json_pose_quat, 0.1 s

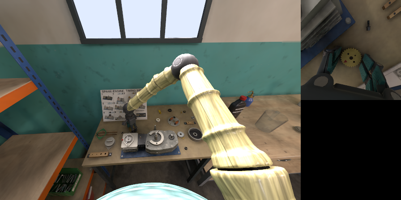R 699 115 837, 0 0 -100, 82 57 0, 64. Camera 136 -7 1575, 79 -6 -61, -7 -100 0
{"arm": {"position": [0.699, 0.115, 0.837], "rotation": [0.000, -0.462, -0.887, -0.002], "gripper": 0.064}}

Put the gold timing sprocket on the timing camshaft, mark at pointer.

{"arm": {"position": [0.700, 0.115, 0.832]}}
